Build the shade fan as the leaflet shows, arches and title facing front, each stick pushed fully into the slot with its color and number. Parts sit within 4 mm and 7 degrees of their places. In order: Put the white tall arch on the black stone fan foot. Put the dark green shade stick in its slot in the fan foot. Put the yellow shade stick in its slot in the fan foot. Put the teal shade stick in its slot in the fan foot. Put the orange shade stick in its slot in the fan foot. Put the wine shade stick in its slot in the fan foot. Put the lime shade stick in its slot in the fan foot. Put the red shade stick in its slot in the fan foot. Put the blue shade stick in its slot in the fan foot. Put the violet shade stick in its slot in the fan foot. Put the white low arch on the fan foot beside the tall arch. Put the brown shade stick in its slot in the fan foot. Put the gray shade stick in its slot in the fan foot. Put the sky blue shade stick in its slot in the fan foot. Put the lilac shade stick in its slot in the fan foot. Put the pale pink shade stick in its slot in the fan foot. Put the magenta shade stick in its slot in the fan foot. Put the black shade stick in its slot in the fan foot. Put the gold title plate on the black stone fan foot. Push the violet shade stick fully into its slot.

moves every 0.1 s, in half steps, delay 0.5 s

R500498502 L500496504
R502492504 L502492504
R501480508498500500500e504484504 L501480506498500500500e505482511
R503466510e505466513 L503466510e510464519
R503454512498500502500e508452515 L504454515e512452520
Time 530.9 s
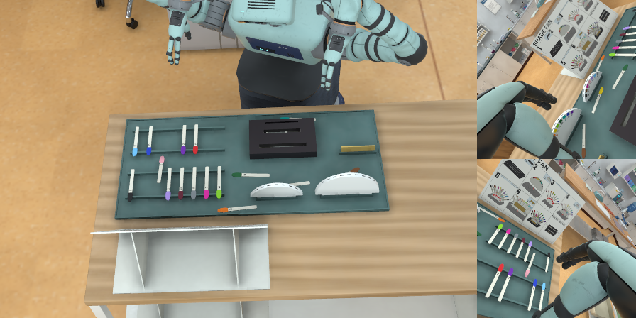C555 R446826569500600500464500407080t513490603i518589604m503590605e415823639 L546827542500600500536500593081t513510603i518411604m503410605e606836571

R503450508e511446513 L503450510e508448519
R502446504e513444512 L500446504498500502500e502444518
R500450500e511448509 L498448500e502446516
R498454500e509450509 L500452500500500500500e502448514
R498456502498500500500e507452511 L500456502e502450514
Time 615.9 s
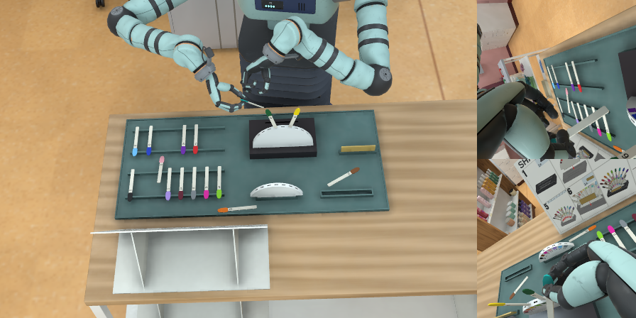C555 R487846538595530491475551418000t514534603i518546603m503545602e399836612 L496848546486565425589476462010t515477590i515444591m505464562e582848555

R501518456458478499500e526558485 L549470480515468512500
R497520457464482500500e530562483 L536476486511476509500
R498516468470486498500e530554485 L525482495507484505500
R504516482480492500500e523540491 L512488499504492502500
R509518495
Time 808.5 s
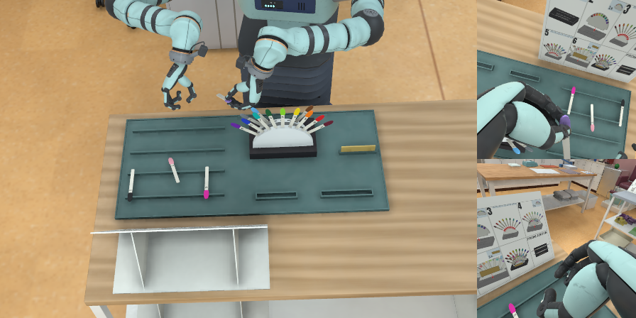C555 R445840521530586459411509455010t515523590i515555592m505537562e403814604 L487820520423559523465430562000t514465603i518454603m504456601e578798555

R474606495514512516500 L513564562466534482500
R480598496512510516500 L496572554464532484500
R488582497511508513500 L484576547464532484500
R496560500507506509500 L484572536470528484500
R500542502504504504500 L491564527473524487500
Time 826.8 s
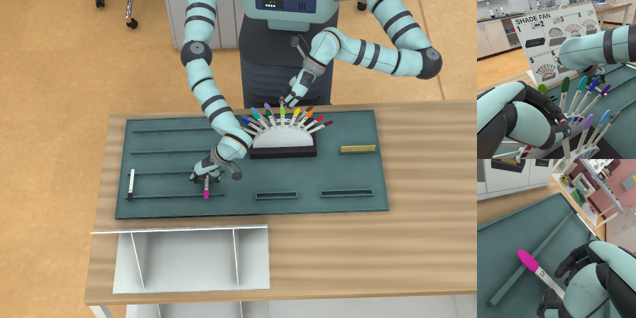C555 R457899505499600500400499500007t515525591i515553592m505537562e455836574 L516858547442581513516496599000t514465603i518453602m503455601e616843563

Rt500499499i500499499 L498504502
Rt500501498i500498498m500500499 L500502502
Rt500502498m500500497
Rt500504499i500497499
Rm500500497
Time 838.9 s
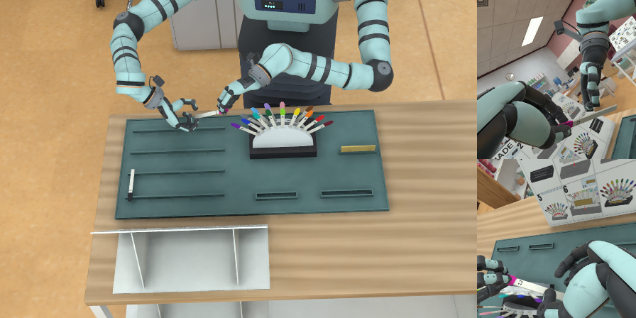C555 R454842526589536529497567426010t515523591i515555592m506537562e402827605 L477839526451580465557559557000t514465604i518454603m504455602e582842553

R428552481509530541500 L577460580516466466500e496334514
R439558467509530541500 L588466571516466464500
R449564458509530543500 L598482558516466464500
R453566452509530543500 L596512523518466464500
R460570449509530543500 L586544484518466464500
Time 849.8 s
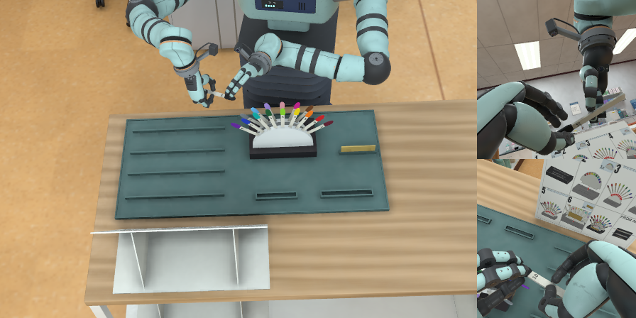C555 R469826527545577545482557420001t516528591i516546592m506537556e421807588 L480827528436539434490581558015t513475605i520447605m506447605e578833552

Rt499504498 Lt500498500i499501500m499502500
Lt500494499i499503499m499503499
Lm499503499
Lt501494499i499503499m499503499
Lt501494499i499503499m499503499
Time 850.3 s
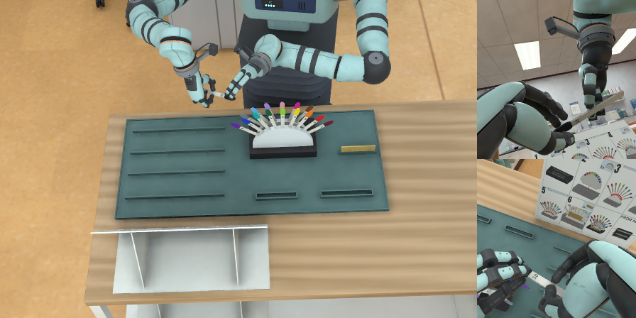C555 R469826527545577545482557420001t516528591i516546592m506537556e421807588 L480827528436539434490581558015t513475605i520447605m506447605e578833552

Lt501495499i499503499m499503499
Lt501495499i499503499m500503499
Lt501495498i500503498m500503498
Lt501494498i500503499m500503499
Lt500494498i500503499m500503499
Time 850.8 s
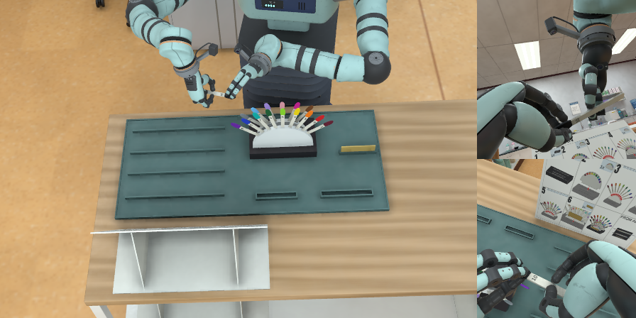C555 R469826527545577545482557420001t515528591i516546592m506537556e421807588 L480827527436539434490581558003t513467604i518451604m504451604e578833552

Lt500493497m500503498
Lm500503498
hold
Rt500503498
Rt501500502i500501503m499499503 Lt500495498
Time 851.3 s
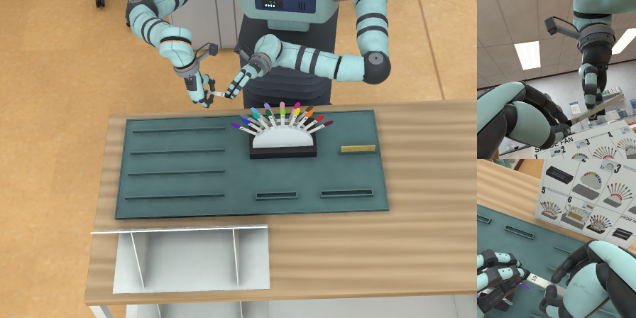C555 R469826527545577545482557420001t515528591i515546592m506537556e421807588 L480827527436539434490581558000t514464603i518453603m504453603e578833552

Rt500491510i498515512m499500518
Rt499475514i499531513m498519541
Rt498466511i504535509m498541546
Rt498471504i503527501m499551531
Rt499484499i505515498m500534511
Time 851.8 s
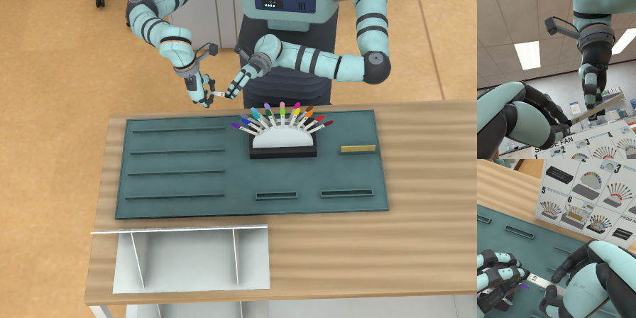C555 R469826527545577545482557420001t515528592i515547594m505536557e421807588 L480827527436539434490581558000t514464603i518453603m503453603e578833552

Rt499493498i503507498m502518500
Rm502509499
hold
hold
R496486498t500507501i500497501m500497500
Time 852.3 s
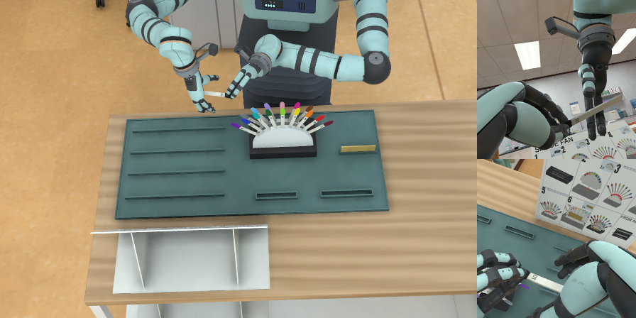C555 R469826527545577545482557420078t513492604i517585605m503581606e421807588 L480827527436539434490581558000t514464603i518453603m503453603e578833552

R489476491t500513501i500492501m500491500 L504496502
R487472488498500500500t500516501i500489501m500488500 L523492507505498495500
R491474493496500500500t500513500i500488500m500488500 L543484509509496489500
R511492513490500501500t500513500i500489500m500488500e487514505 L560456505514496484500e545462497
R530512538482500500500t500514500i500489500m500488500 L570426504518494480500e551434498
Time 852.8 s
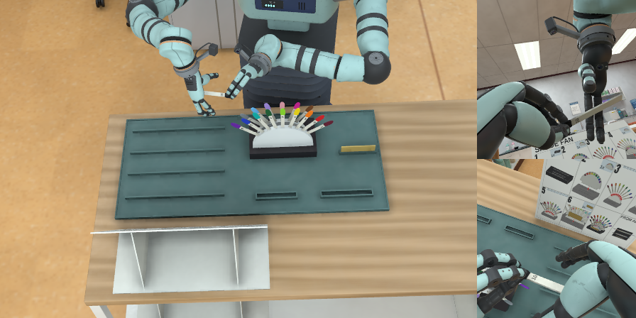C555 R468825527545577545482557420080t513491603i520589604m505589605e421806588 L480827527436539434490581558000t514464603i518453603m503453603e578833552

R544532555478500499500t500515500i500488500m500488500 L574408505523492477500e550418502
R553544567476500499500i500489500m500488500 L576400505525492473500e549408510
R553546565478500497500t500503500i500488500m500488500 L582404506523494473500e552408520
R548540556480498498500t500502500i500494500m500495500 L588414506523492473500e559414527
R537532543486498498500t500502500i500494500m500495500 L601440512525492473500e568428536
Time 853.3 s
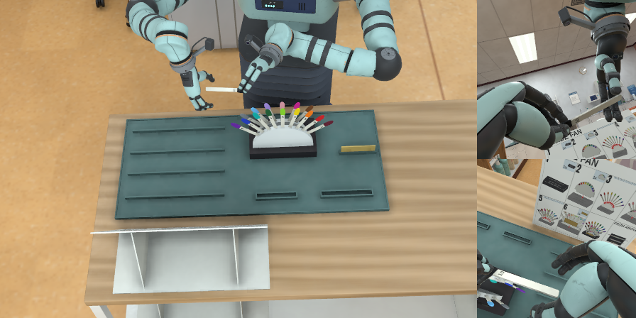C555 R470824529545581537482549415042t513515604i520570606m505569605e418808589 L495816528445556438498574567000t514464603i518453603m503453603e587826551

R527520529490500499500t500503499i500498499m500499499e496516504 L609472519525492473500e576450541
R514508516t500501500i500498500m500498500e498512502 L602518522525492473500
Rt500501500i500498500 L590558525528492471500
Rt500503499i500497499m500497499 L573584527528492471500
Rt500501500i500499500m500499500 L558600525525492473500
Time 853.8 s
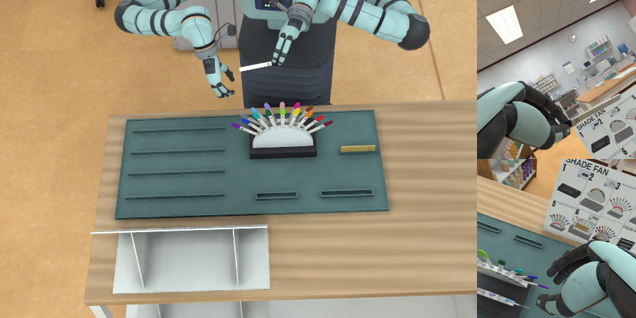C555 R482835543546586521483532407021t513523604i520557606m505557605e409817596 L520796531466580450510556582000t514464603i518453603m503454602e604802558

R500498502t500499500i500501500 L548608524526492471500
L540610523526492471500
L532614522525492473500e499528490
L523614523525492473500e488538479
L516614522525494473500e477538473
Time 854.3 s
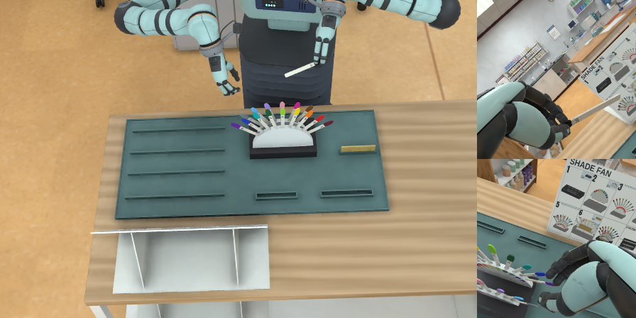C555 R483836544546586520483531406016t513525604i520553605m505554605e409819597 L541814537489594467515534593000t514464603i518453603m503454602e622799568

L510612519523494475500
L500598516521494478500
L492578513516494482500
L485554508510496487500
L479532504505500495500
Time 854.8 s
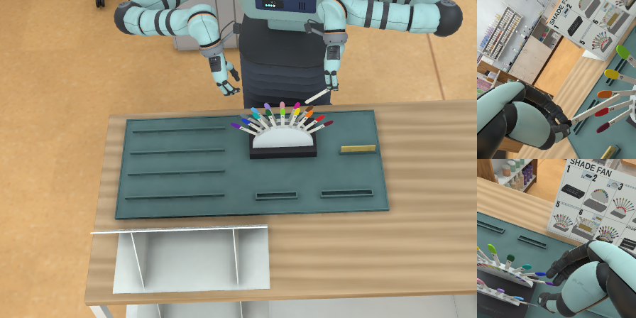C555 R483836544546586520483531406019t513523604i520555605m505555605e409819596 L550847544516598490514507599000t514464603i518453603m503454602e621807565

L486512502
L496500504
hold
hold
L500498504495498505500
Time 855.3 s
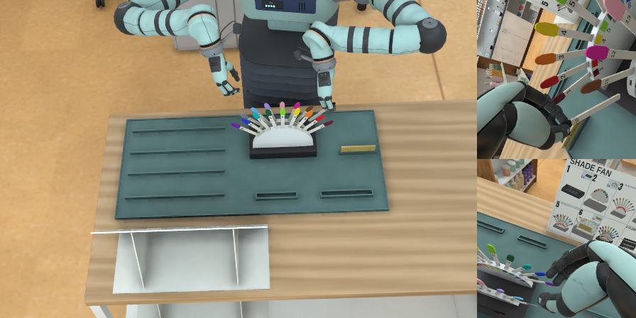C555 R483836544546586520483531407019t513523604i520555605m505555605e409819596 L547867547531595504510492599000t514464603i518453603m503454602e610814558

L497500506493498511500
L497500506491498511500
L499500506491498509500
L499500506495500505500
hold
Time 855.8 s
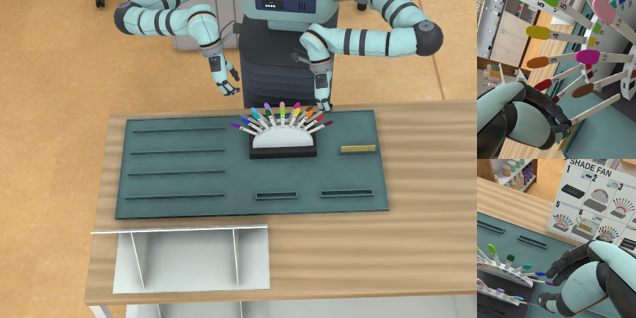C555 R483836544546586520483531407019t513523604i520555605m505555605e409819596 L547867547529596503510494599000t514464603i518453603m503454602e610814558

hold
hold
hold
hold
L500498500
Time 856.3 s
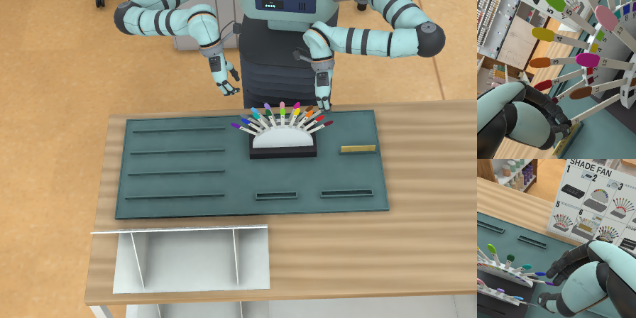C555 R483836544546586520483531407019t513523604i520555605m505555605e409819596 L546868547522597498509500600000t514464603i518453603m503454602e612816558

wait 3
L498500504
L496504504
L496504502
L496502502
L496502502
L496504502
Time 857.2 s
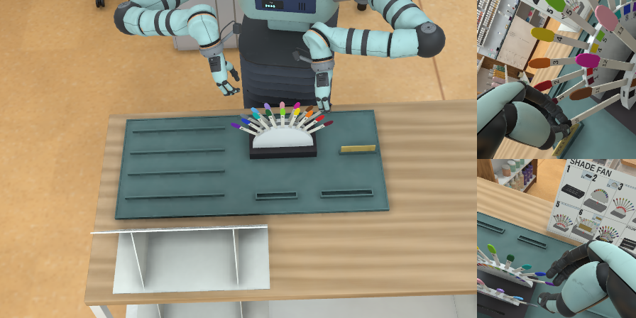C555 R483836544546586520483531407019t513523604i520555605m505555605e409819596 L546868547523597498509500600000t514464603i518453603m503454602e611816558

L496504502e494516497
L496502504
L496500504
hold
hold
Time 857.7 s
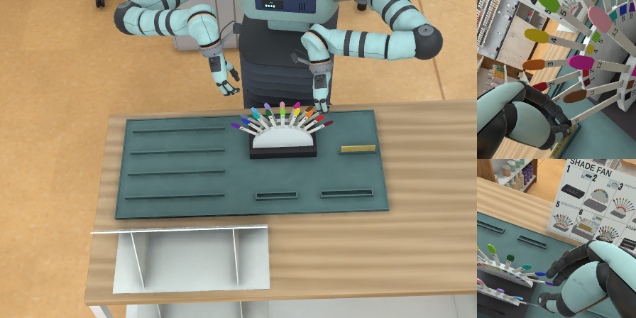C555 R483836544546586520483531407019t513523604i520555605m505555605e409819596 L545870547523597498509500600000t514464603i518453603m503454602e610817557

hold
L498500502
L494504501
L490508503
L490508503
L490508503
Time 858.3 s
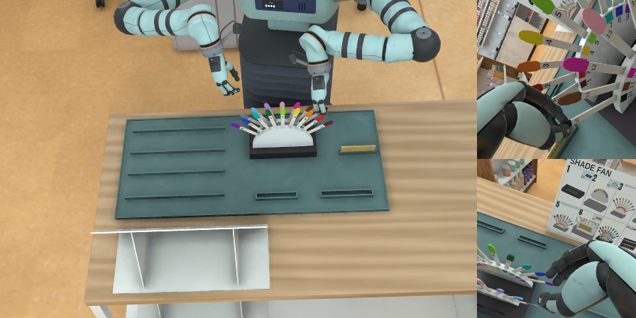C555 R483836544546586520483531407019t513523604i520555605m505555605e409819596 L544871547523597498509500600000t514464603i518453603m503454602e609819557

L492506503
L496502504
L498500502
hold
hold
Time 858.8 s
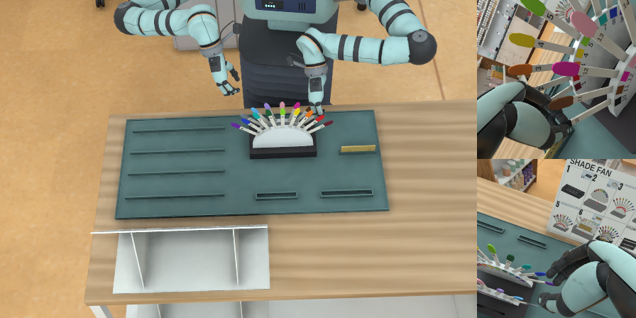C555 R483836544546586520483531407019t513523604i520555605m505555605e409819596 L541874547523597498509500600000t514464603i518453603m503454602e606821556

Rt500497500i500503500m500504500 Lt500496498i500502499m500502499
Rt500494500i500506500m500506500 Lt500499500i500501500m500501500
Rm500506500 Lt500501500i500499500m500499500
Lt500501500i500498500m500498500
L500496504t500502500i500498500m500498500
L498484504i500498500m500498500
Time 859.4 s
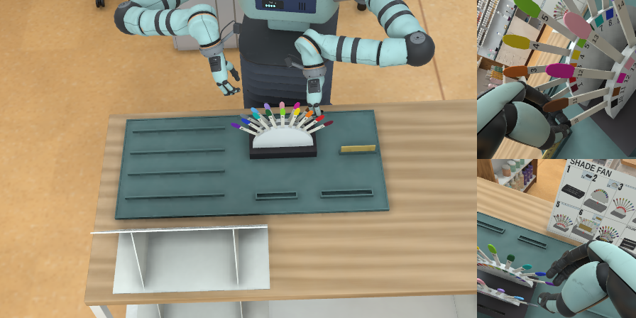C555 R483836544546586520483531407020t513523604i520556605m505555605e409819596 L541874547523597498509500600000t513464603i518453603m503454602e605821555

L494470503m500499500
L494462503t500505501i501498501m501498501
R504498502 L494458501500500502500t500506501i501498502m501497502
R524506499496500500500 L500444496500502504500t500506501m502496502
R549512496492500499500 L509426491502504504500t500504501i501499501e527472513
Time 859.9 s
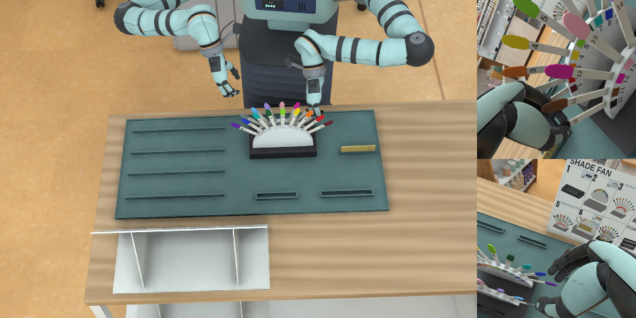C555 R483836544546586520483531407031t513518604i520561605m505561605e409819596 L540874547523597498509500600003t513466603i518451603m503452603e605820555

R579506493488500501500 L522412480501504506500i501499500m501498501e544474521
R602500490486500500500 L534402470501504508500t500502500e553470530
R616492487482500500500 L547402461501506508500e562482535
R624490486480500500500 L560410455501506508500
R624496486482500498500 L571430444501506508500
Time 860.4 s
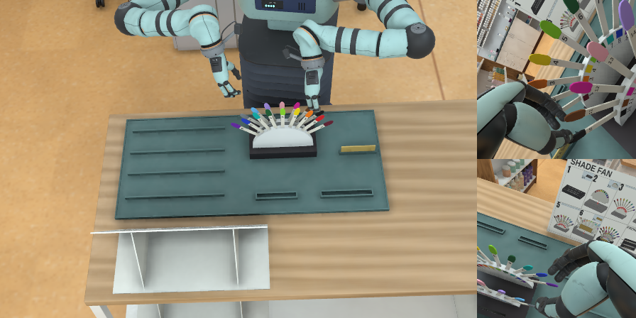C555 R488838543546587518483528406031t513518604i520561605m505561605e412820593 L539859546520598498511500599013t512473604i519448605m505447604e607811557

R622506486482500498500 L578450437501506508500
R620524486480500498500e601526465 L585476431501506506500
R614540487480500498500e600540473 L589500430499506506500
R606556490480500498500 L587522432499508508500
R598570491480500498500 L582534433501508508500
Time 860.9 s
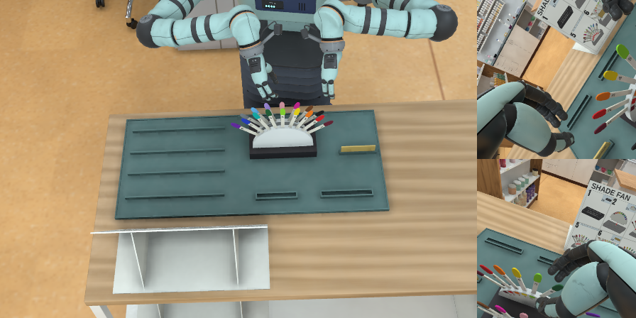C555 R519838539546589505483514402031t513518604i520561605m505561605e434818578 L553835534512599499516499599015t512475604i520447605m505447605e625807567

R588582490480500498500 L574532438499506506500
R577592493480500498500 L565526447500504504500e513534512
R565600496478500497500 L549512459500504504500
R555602496480500498500 L531498473
R540594499484500498500e544552519 L516494488
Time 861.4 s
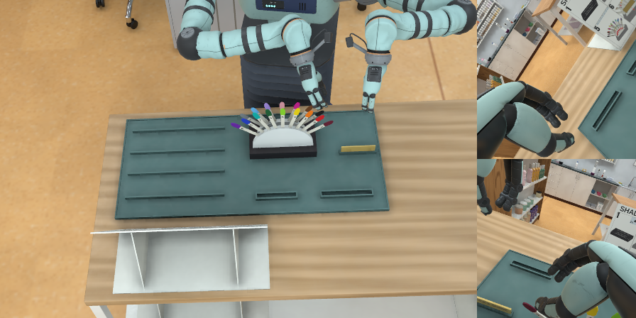C555 R551851534546588490483497401031t513517604i520561605m505561605e461827572 L577837514503600500523499597016t512475604i520447605m505447605e638816579

R524580501486500498500e530540518
R510560501490500499500
R502540502
R498520502498500500500
hold
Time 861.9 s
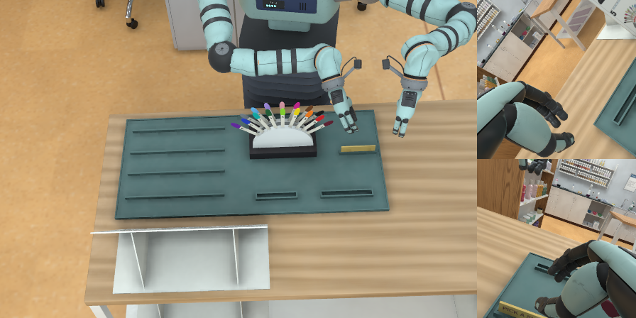C555 R569879531547585475484481403031t513517604i520561605m505561605e478843576 L590840503500600500526500597016t512475604i520447605m505447605e640820580

hold
hold
hold
hold
R494496501 L496494504
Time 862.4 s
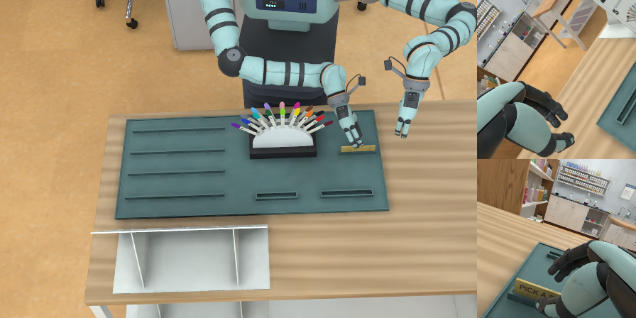C555 R570889531547583471484476404031t513517604i520561605m505561605e480848578 L590840503500600500526500597016t512475604i520447605m505447605e640820580

hold
L496496504
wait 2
R496510502496500500500
R494522501492500499500
R496522502 L498496502
R498518502
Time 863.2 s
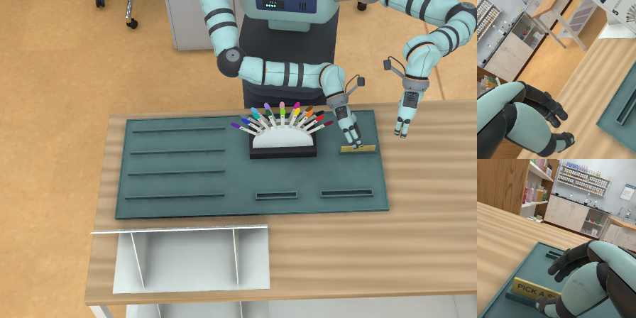C555 R570889531547583471484476404031t513517604i520561605m505561605e480848578 L589840503500600500526500597016t512475604i520447605m505447605e640820580

R498510502
hold
hold
hold
Rt500503501i499498501m499498501
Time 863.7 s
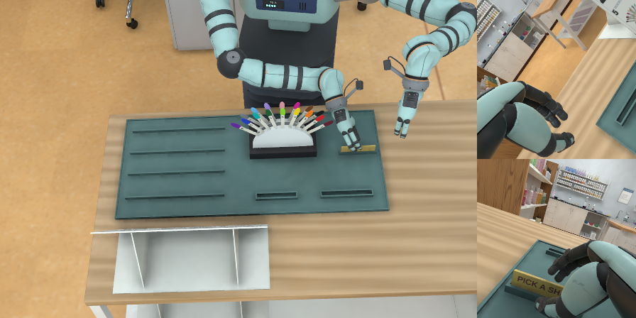C555 R569893531547582469484473405031t513517604i520561605m505561605e480852579 L589840503500600500526500597016t512475604i520447605m505447605e640820580

Rt500507500
Rt500508499
Rt501508498i500498500m499498500
Rt501508498i500498500m499498500
Rt501508498i500498500m499498500
Rt501507498i500498500m499498500
Rt501506498i500498500m500498500
